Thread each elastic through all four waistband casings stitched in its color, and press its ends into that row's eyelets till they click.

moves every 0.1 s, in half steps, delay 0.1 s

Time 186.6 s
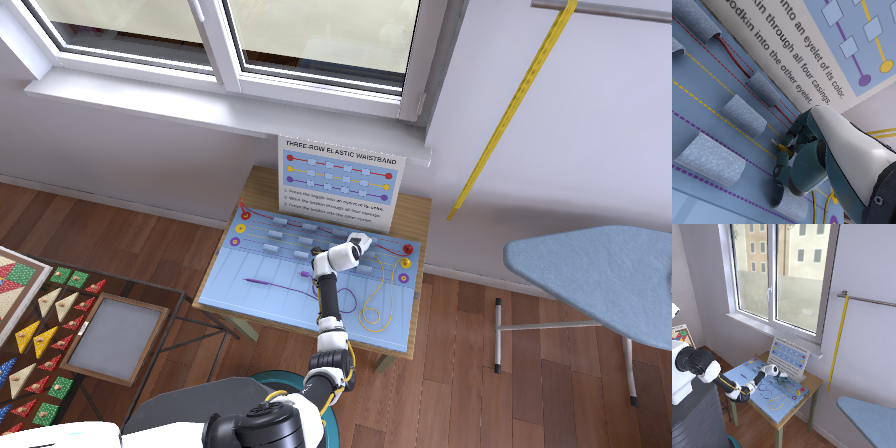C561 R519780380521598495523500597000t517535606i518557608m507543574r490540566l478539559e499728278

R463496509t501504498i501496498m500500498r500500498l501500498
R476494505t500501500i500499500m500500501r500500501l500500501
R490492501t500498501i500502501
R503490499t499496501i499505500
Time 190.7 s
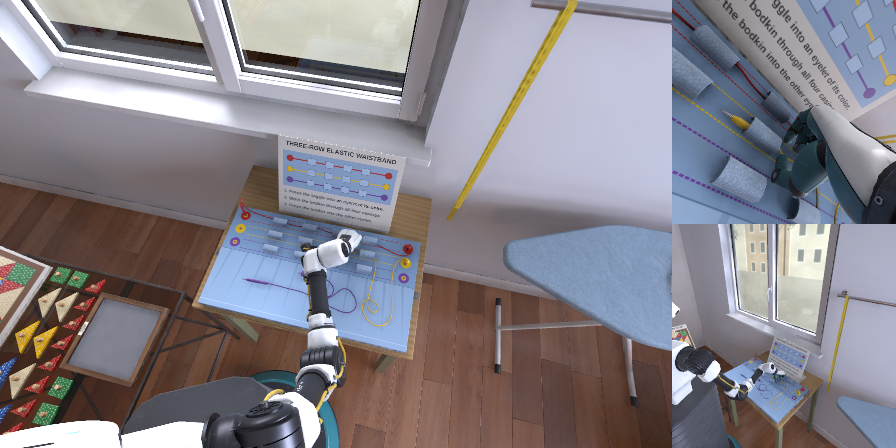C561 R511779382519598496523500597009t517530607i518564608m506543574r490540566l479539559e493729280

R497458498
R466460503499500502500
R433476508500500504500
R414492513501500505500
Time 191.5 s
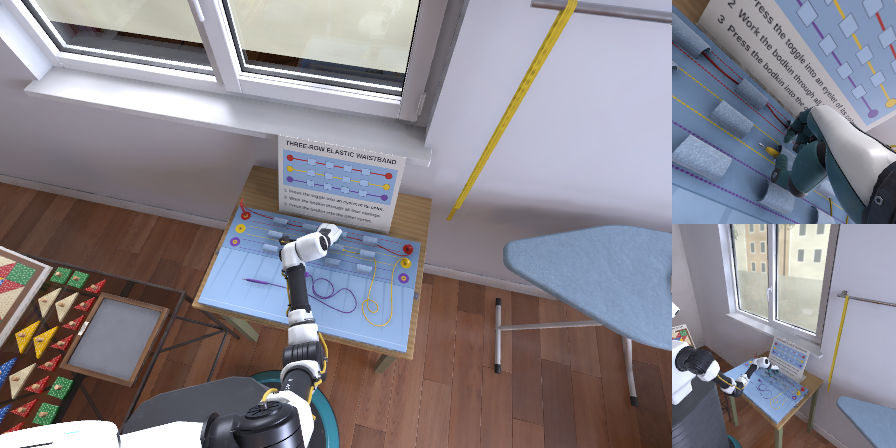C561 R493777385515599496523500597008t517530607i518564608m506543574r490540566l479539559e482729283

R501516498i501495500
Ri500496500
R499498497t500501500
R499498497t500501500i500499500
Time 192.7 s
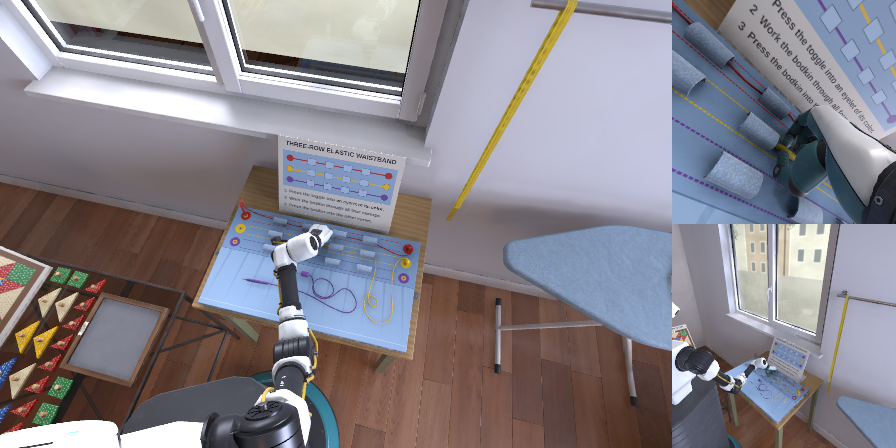C561 R486780388513599497523500597000t518535606i519556608m506543572r490540564l479539558e476728285

R512492495500500500500t500495500i500506499l500500501
R531494490499500497500t500497500i499506500
R549496487t500505500i500496500
R536500490499500497500t500505500i500496500
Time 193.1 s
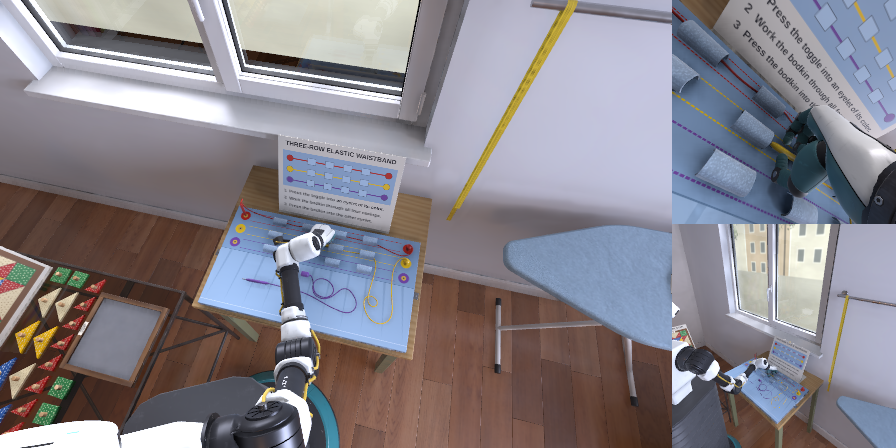C561 R491780387514599497523500597007t518531606i518562608m506543574r490540566l478539559e480728284

R514500496i500495500
R499500497t500502500i500498500
R497500498
R483500502t499498499i500499499
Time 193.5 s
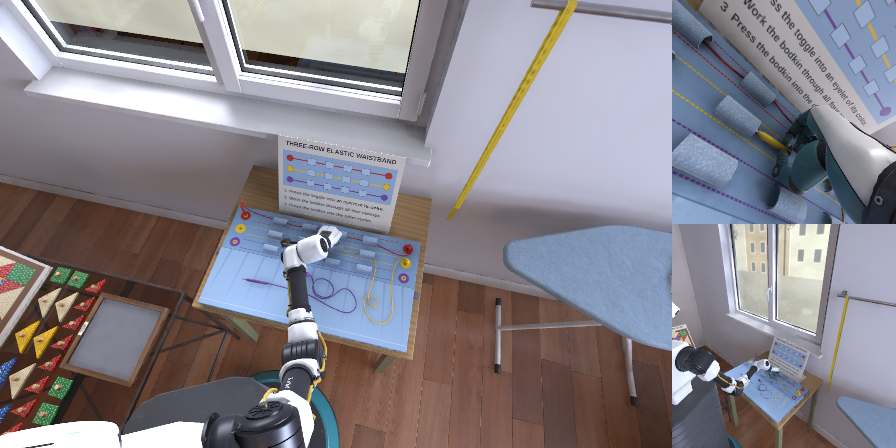C561 R494780386515599496523500597000t518536606i518557608m506543574r490540566l478539559e481728284

R467498504501500503500t500500498i501497498m500501499r500500499l501500499
R459498507t501503497i501495497m500500497r500500497l501500497
R464496507501500503500t501502499i501497499m500500498r500500498l501500498
R475494504t500500501i499500500m500499500r500500501l500500501
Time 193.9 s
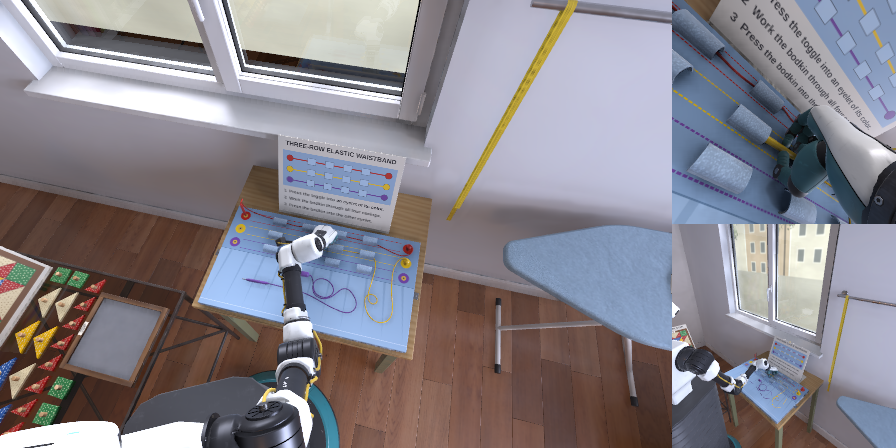C561 R489781387514599497523500597000t518535605i519556607m506544572r490540564l479539558e478728285

R494492499t499498501i499502501m500500502
R504492498t499496501i499504500
R512492495501500498500t499496501i499505500
R531494490499500497500t500498500i499505500m500500501
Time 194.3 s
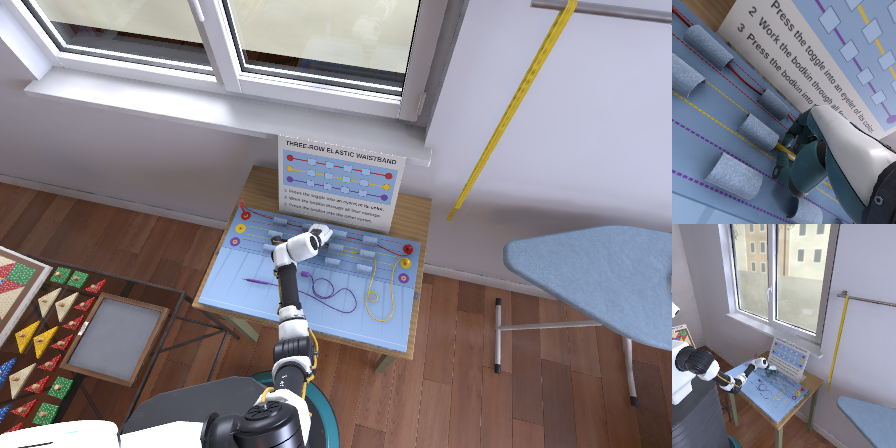C561 R487780388513599497523500597004t517532606i518559607m506543573r491540565l479539559e477728285

R549496487500500496500t500505500i500496501r500500501l500500501
R537500489t500505500i500496501
R513504494i500495500
R499500497t500502500i501494499
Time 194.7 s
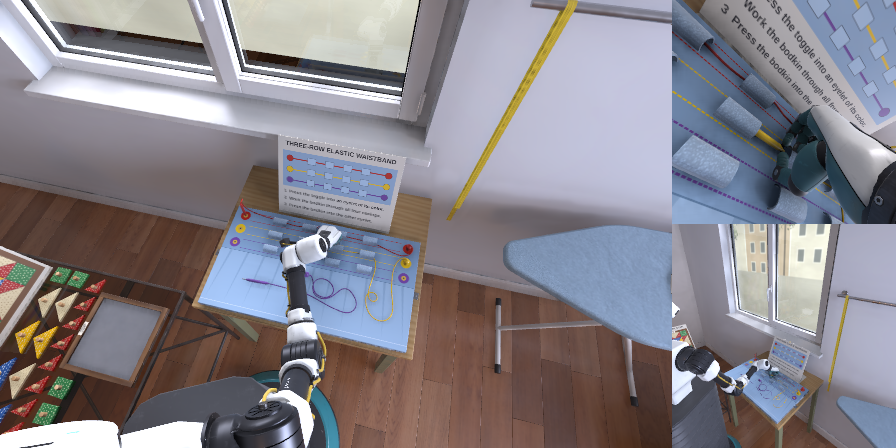C561 R494780386515599497523500597000t518535606i518558608m506543574r491540566l479539560e481729283

R498496499
R498498499t500502500i501495500
R496498500t500502500i501496500
R480498502499500502500t500499500i499500500
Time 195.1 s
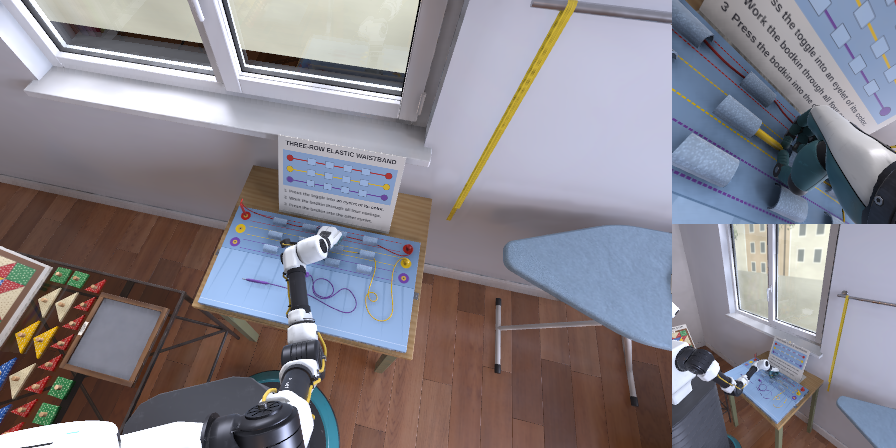C561 R494780386515599497523499597000t518537607i519552608m506543574r491540566l479539560e481728284

R459498507t500502498i500497498r500500499l500500499
R447498508501500503500t501506497i501494497m500500497r500500497l500500497
R451496509502500504500m500500498r500500498l501500498
R471494506t500502499i500499499
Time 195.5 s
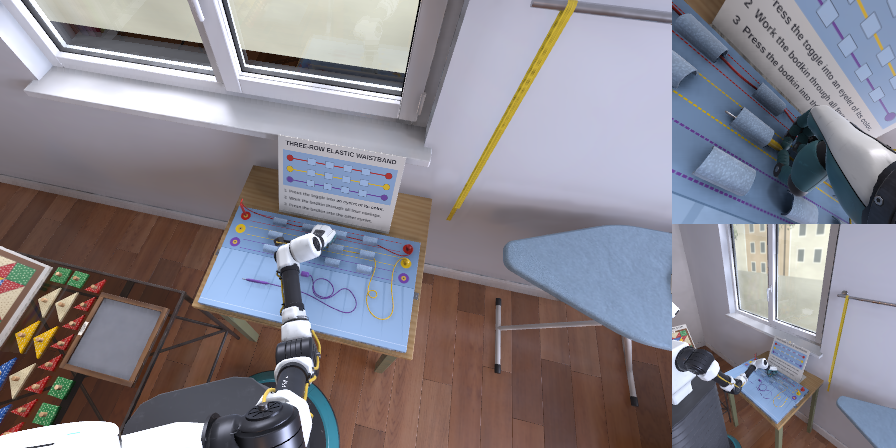C561 R486781388513599497523500597000t518537606i519551607m506543572r491540564l479539558e475728286

R490494501t500497500i499507500m500500501r499500501l500500501
R499492497t499494500i498512500m500500502r499500502l500500502
R502492497t500493501i499512501
R504492498i499507500r500500501
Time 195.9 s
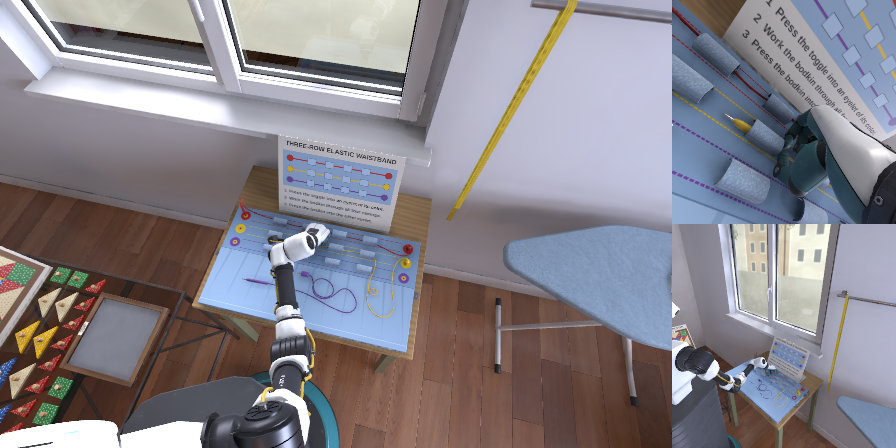C561 R484780388512599497523500597003t517533606i518560608m507543573r490540565l479539559e474727286

R504494498t500498500i500502500
R502496497
Rm500500501
hold
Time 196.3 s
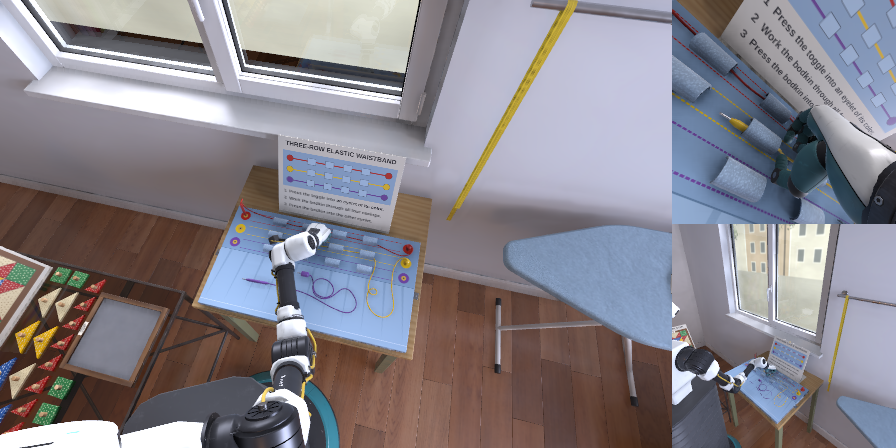C561 R484780388512599497523500597008t518530606i518564608m507543574r490540566l479539559e475728286

hold
R501496498
R504496498 B500500502
R507496495 B500500504
R511496493500502500500 B500500506
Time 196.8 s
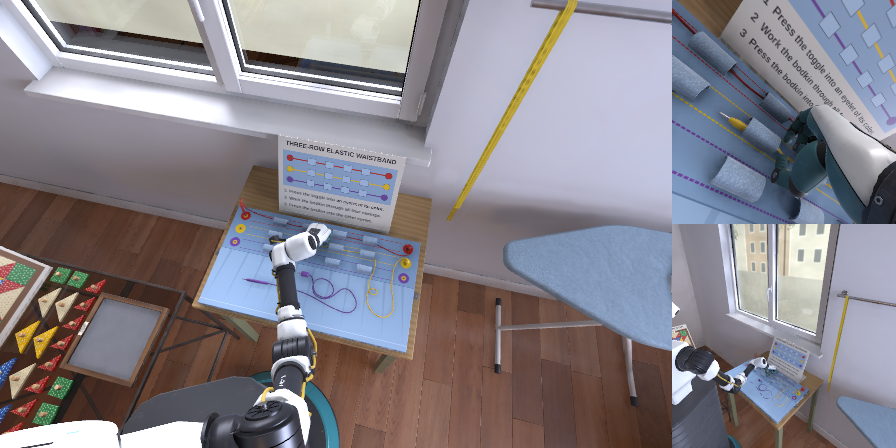C561 R485780388512599498522500597008t517530606i518564608m507543574r490540566l479539559e475728285

R516496493500504500500 B500500507
R521496491500504500500 B500500509
R525496489500504500500 B500500511
R528496488500506500500 B500500513
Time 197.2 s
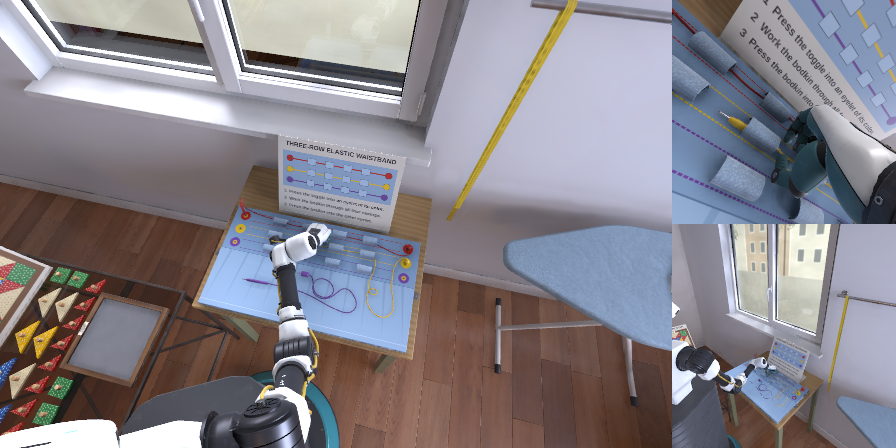C561 R485780388512599497523500597008t517530606i518564608m507543574r490540566l479539559e476728285

R530498487500506500500 B500500515
R535498488498506499500 B500500516
R538496487500508500500 B500500517
R540494484500508500500 B500500519
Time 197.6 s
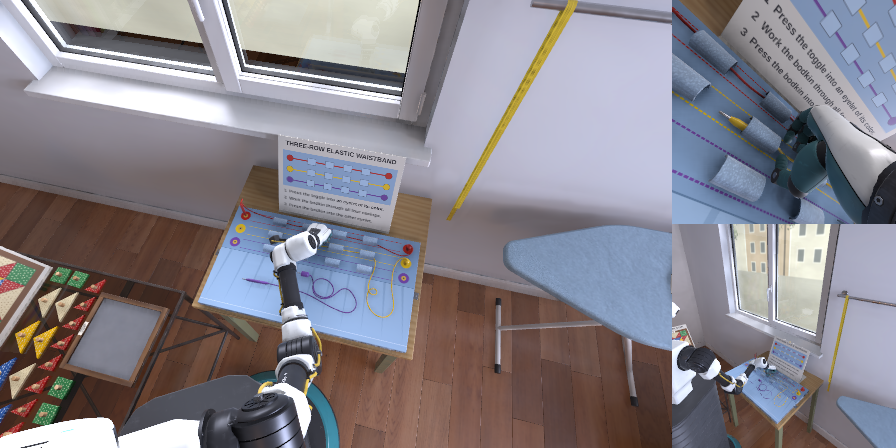C561 R485780388512599497523500597008t517530606i518564608m507543574r490540566l479539559e479729286

R543496481500508500500 B500500520
R544496484501508498500 B500500521
R548498481501508498500 B500500522
R548496481500510500500 B500500523
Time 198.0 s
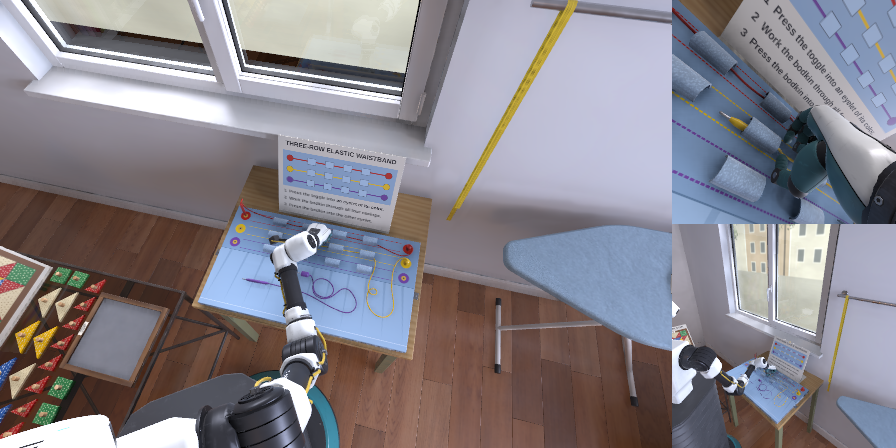C561 R484780388513599497523500597008t517530606i518564608m507543574r490540566l479539559e482730286

R550496481500510500500 B500500523
R550494481500510500500 B500500523
R551498479500510500500 B500500524
R550496481500508500500 B500500524
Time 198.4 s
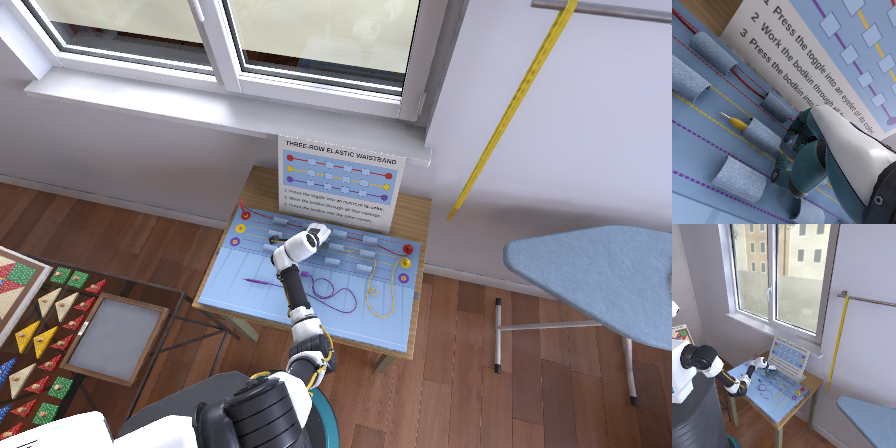C561 R484780388512599497523500597008t517530606i518564608m507543574r490540566l479539559e486730286

R552496482500508500500 B500500524
R550496481500510500500 B500500524
R549498480500510500500 B500500523
R548496481500510500500 B500500522
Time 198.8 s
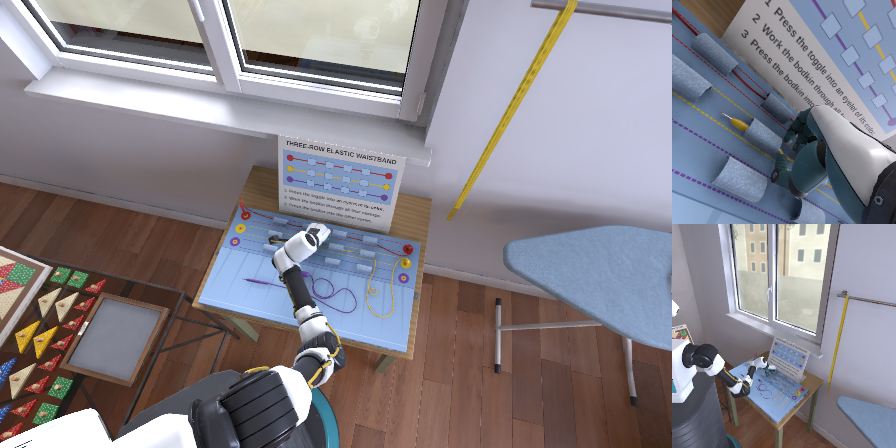C561 R484780388512599497522500597008t517530606i518564608m507543574r490540566l479539559e492729287

R549496482498508499500 B500500522
R547496483498508499500 B500500521
R542496483500508500500 B500500520
R539496485501508498500 B500500519
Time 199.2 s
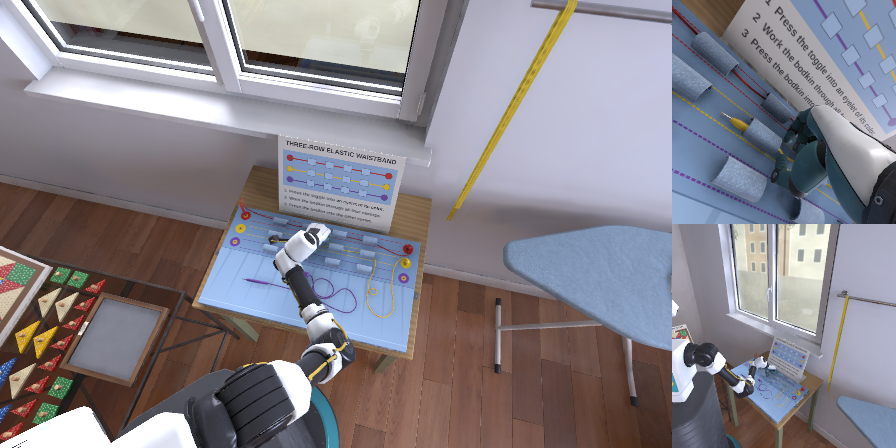C561 R484780388512599497522500597008t517530606i518564608m507543574r490540566l479539559e499727289

R538496487501508498500 B500500518
R535498488500506500500 B500500516
R532496488500506500500 B500500515
R528496488500506500500 B500500513
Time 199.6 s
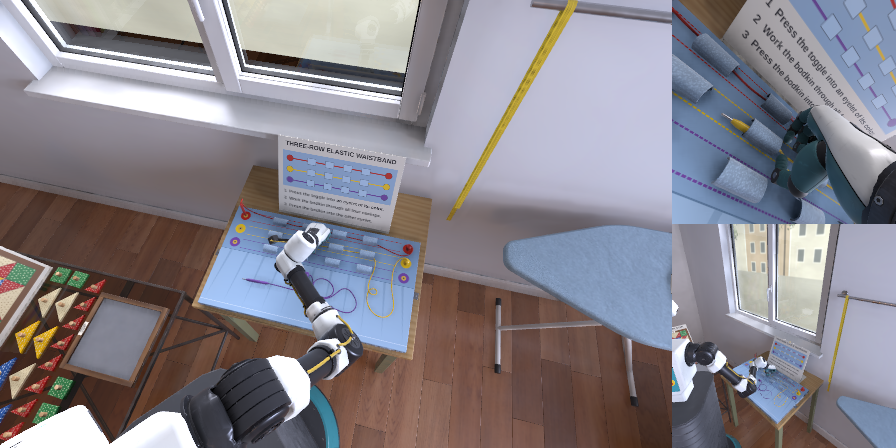C561 R484780388513599497522500598008t517530606i518564608m507543574r490540566l479539559e502725290

R524496491 B500500512
R518498492500504500500 B500500510
R516496493 B500500508
R513496494500502500500 B500500506
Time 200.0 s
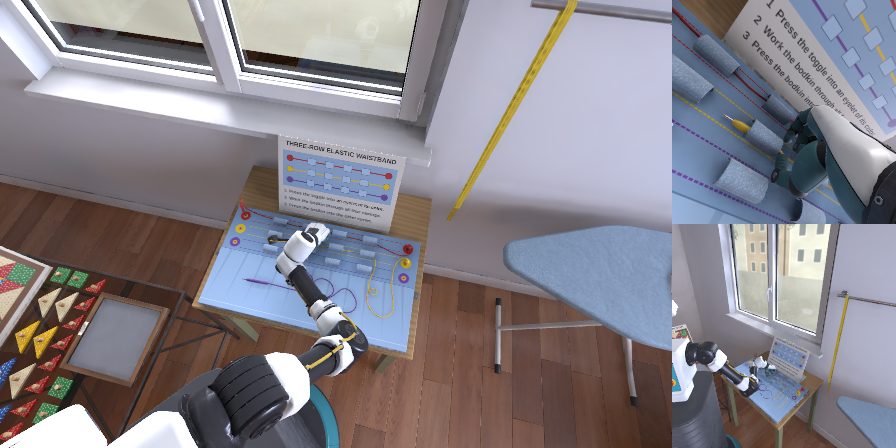C561 R483780388513599497522500597008t517530606i518564608m507543574r490540566l479539559e505722292

R509496496 B500500504
hold
hold
hold
R499476497
